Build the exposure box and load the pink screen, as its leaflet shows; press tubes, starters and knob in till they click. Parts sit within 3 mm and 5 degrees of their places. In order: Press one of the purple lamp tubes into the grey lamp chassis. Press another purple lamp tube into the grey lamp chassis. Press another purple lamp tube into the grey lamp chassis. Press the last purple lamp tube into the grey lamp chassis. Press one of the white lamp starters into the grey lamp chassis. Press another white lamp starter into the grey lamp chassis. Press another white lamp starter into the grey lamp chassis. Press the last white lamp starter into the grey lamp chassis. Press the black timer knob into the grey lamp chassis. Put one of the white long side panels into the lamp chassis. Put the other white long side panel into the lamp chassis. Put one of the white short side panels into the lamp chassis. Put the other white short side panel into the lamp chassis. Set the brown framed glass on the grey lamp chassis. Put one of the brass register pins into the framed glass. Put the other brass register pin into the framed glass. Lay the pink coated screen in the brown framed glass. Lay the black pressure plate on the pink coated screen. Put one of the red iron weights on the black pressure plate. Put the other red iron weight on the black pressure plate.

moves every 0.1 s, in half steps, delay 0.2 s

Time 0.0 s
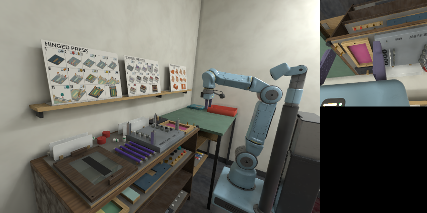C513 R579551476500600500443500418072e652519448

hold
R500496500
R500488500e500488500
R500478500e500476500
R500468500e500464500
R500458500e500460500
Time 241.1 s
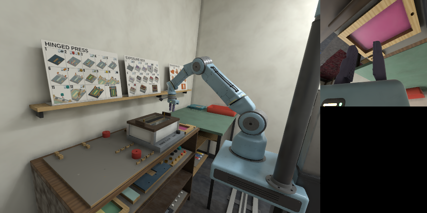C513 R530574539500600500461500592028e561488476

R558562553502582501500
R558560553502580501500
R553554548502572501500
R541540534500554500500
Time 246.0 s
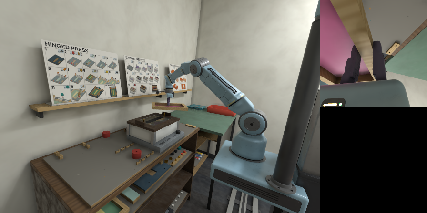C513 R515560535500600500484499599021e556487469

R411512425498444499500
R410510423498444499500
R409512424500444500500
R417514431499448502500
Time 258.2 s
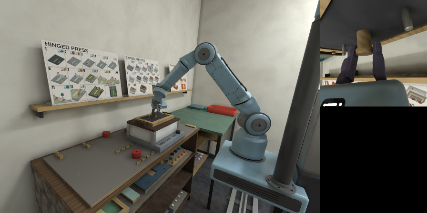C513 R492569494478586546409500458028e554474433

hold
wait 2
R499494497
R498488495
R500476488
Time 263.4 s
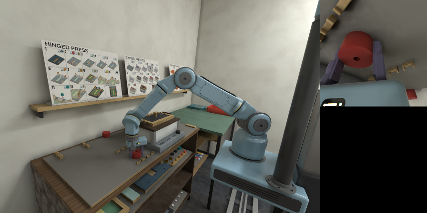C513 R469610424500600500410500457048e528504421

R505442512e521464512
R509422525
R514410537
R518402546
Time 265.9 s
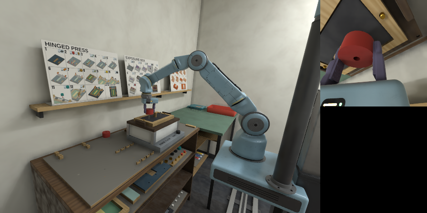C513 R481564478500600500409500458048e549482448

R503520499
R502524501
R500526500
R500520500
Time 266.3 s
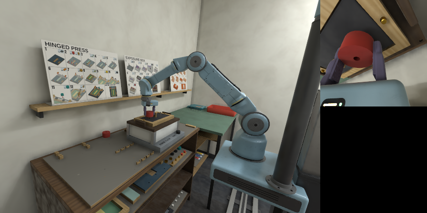C513 R481569478500600500409500458048e548484448

R501512498
hold
hold
hold
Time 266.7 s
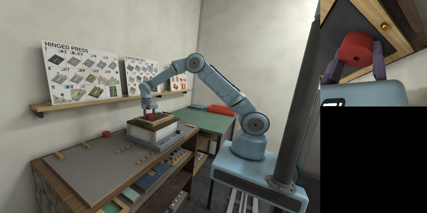C513 R481572478500600500409500458048e547485449

R500502500500500500510
R500502500500500500508
hold
hold
hold
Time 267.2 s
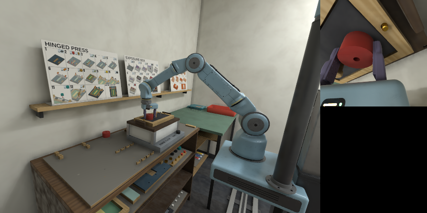C513 R481572478500600500409500458056e547485449

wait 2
R501496498
R500490496
R499478493
R500468488
R501460487
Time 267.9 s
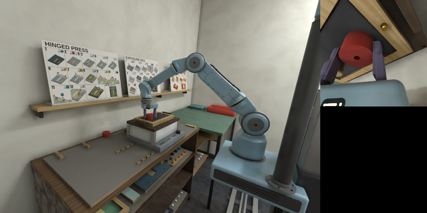C513 R481570477500600500409500458056e548484448

R502460485
R501468489
R501480494
R499490497
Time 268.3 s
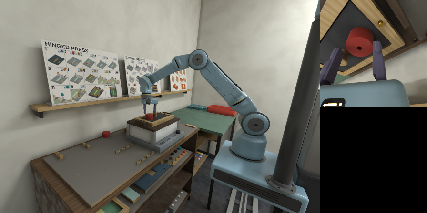C513 R481562474500600500409500458056e550480445

R501496498
hold
hold
hold
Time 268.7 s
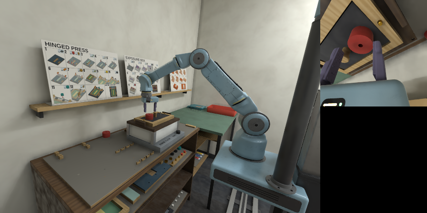C513 R481560474500600500409500458056e551479445

B500503500
B500512500
B501524500
B501536500
B500546500
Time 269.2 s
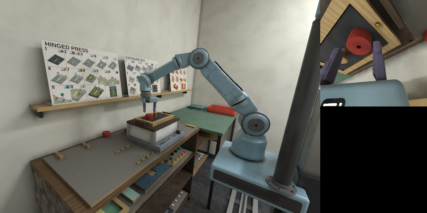C513 R479560470500600500409500458056e548479441

B501554500
B501559500
B501561500
B501560500
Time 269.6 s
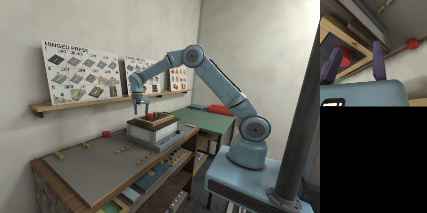C513 R465561451500600500409500458056e535480422

B500557500
B501551500
B501543500
B500533500
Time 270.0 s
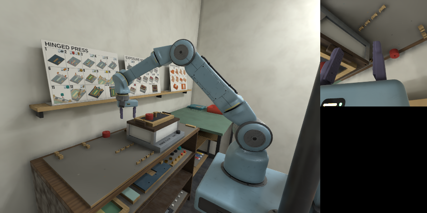C513 R451560430500600500409500458056e521479401

B500520500
B500508500
R501500503
hold
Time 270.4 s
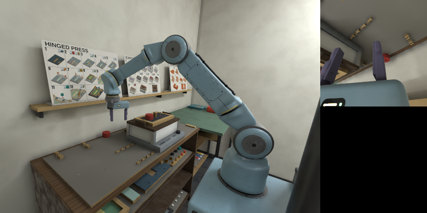C513 R445561422500600500409500458056e515480393

hold
hold
R493508512503496504500
R483520530503490506500
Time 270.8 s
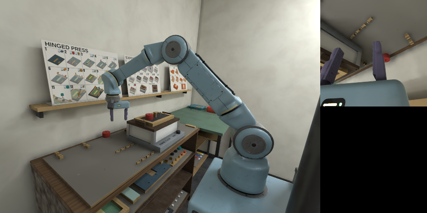C513 R446560422500600500409500458056e515480393

R471536552507480513500
R462546573511474517503
R456554583513470518500
R450558589514466519500
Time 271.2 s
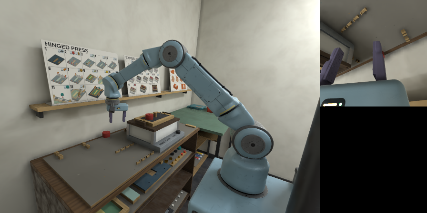C513 R440567433491599505416495446058e512485399

R449560591518466521500
R449558591520468522500
R449558591521468521500
R449558591522468519500
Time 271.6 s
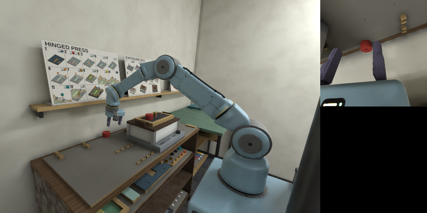C513 R428580452474596512434492426059e507499412

R453556588522470519500
R458550580521474516500
R471536557517482511500
R481522535510488508500
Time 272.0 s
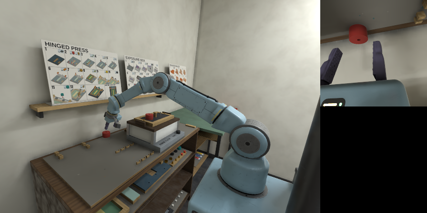C513 R418592471459589519453497412059e505517424

R489510519504494505500
R493504508503498504500
hold
hold
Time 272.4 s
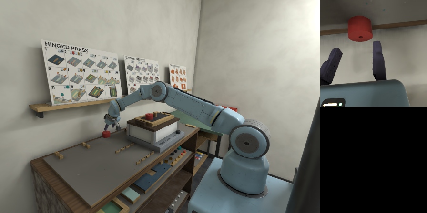C513 R415595476455587521458500409059e504523427

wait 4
R501500503
hold
hold
hold
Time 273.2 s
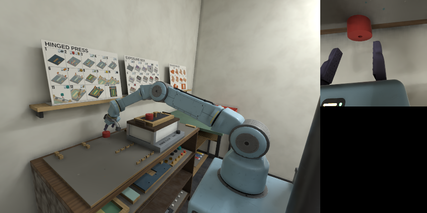C513 R415595476454587521458500409059e504523427

R494512503
R487524507
R482538508
R479542509
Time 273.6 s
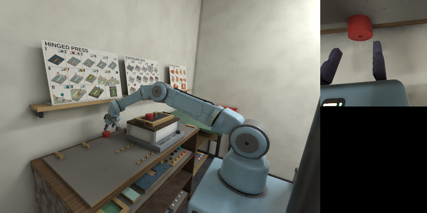C513 R414597477454586521458500409059e503527427

R481540510
R485532510
R491520509
R494510506
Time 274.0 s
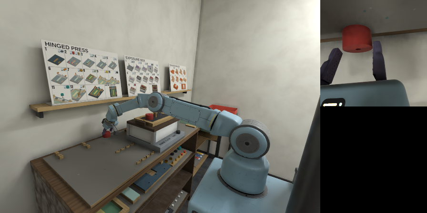C513 R410605478455587521458500409059e500541427

R498504503
hold
hold
R500498500500498500460
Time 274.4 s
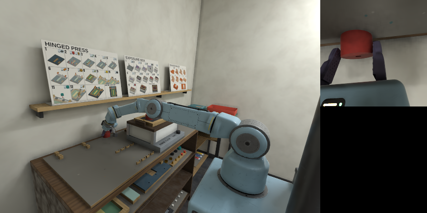C513 R409607480454587521458500409059e499545427

R500498500500498500460
R500500500500500500460
R500500500500500500460
R500500500500500500490
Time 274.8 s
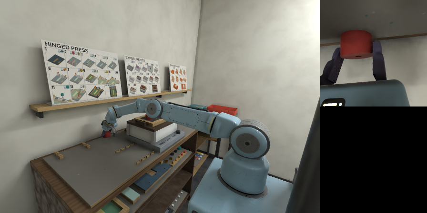C513 R409607480454587520459500409050e500545427

R500500500500500500490
R500500500500500500490
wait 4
R504492497
R511482497
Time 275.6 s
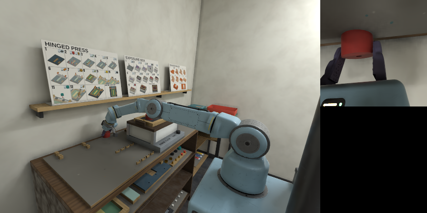C513 R409607480454587521459500409049e499545427

R524460495500500500490
R535436494500500500490
R552416497500500500490
R564408499
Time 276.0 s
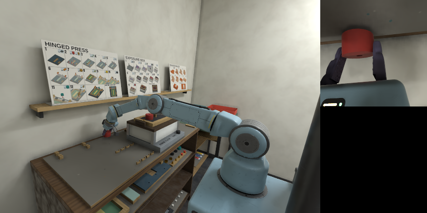C513 R413602479454587520458499409048e503530428

R572402501
R574400502
R578408507
R588420515
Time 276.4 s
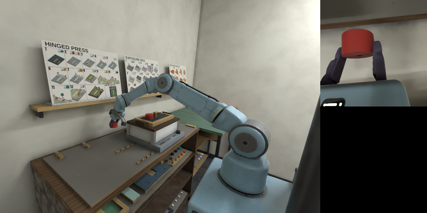C513 R429580479454587520458499409047e516504429

R598436525
R603450532
R609460538
R611462539
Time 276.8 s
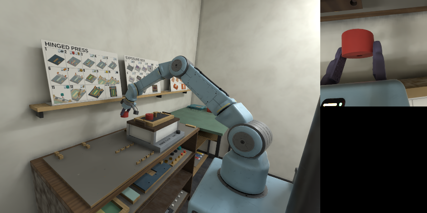C513 R447567483455587520458500409047e533488431

R611462539
R610464541
R612470542
R612480542502502501500
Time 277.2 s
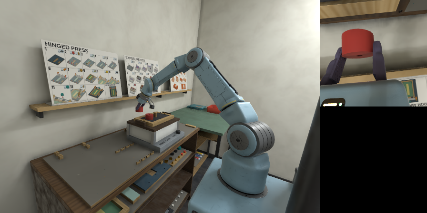C513 R471559491455587520458500409047e552480434

R604498535
R594512529
R567518519
R541516509
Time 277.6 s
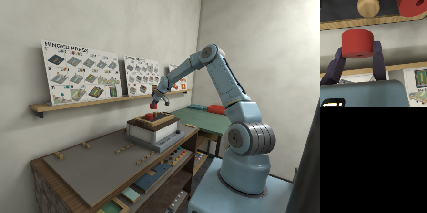C513 R494557500455587521458500409047e568477436

R517510503
R508502502
R504500500
hold
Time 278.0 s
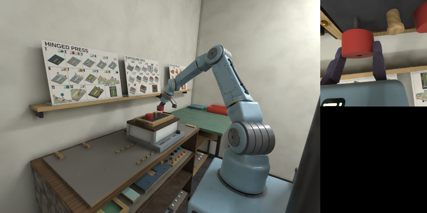C513 R502560502454587521458500409047e572478438

hold
hold
R500502500
R500510500501500498500
R501518498
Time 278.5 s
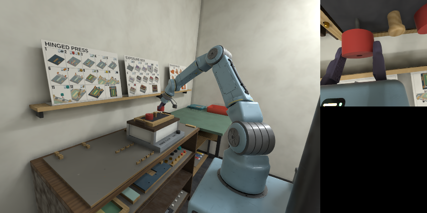C513 R502561502455587521458500409047e572478438

R501522498
R500524500
R500524500
R501518498
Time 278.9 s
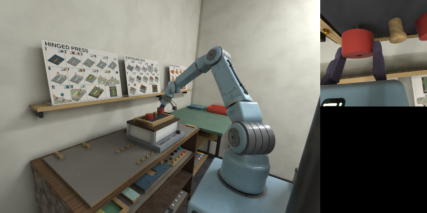C513 R502566502455587521458500409047e571480440

R503510499
R502504501
R500500500
hold
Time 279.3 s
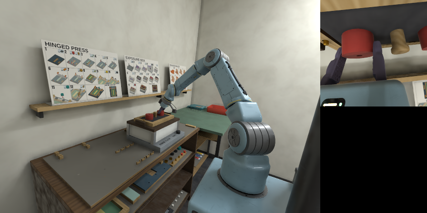C513 R502569502455587521458500409047e571481441

hold
R500500500500500500510
hold
hold
hold
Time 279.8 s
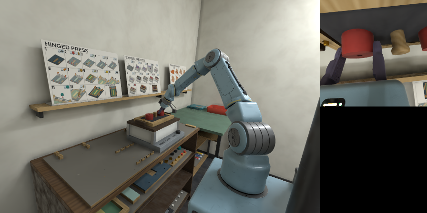C513 R502569502455587521458500409057e571481441

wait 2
R497494498
R493484496
R490464494
R494448490
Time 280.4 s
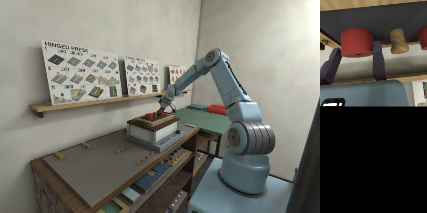C513 R501567501455587521458500409058e570480440

R517436477
R543432464500500500514e545454452
R562432454e556448440
R568436451
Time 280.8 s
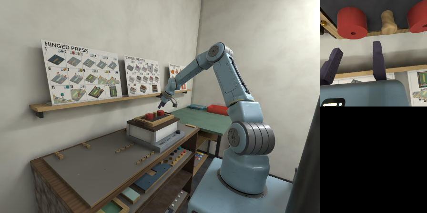C513 R505555496455587522458501409060e575472432

R556450458
R538468473
R521484487
R511492492
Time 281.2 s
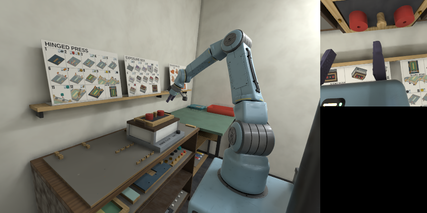C513 R517544488455587522457501410072e584463419

hold
hold
hold
hold
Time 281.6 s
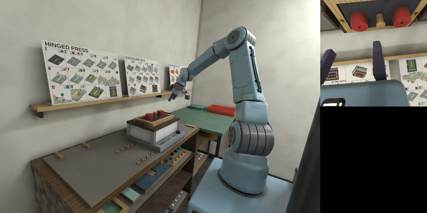C513 R519543487455587521458501409072e585463418

hold
hold
hold
hold
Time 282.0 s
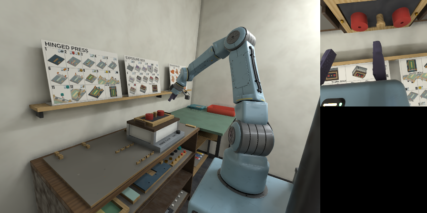C513 R519543487455587521458501409072e585463418

hold
hold
hold
hold
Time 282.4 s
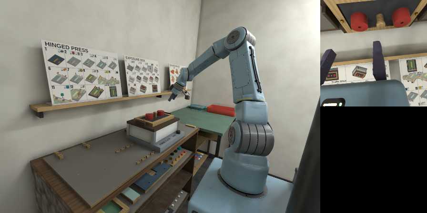C513 R519543487455587521458501409072e585463418

done
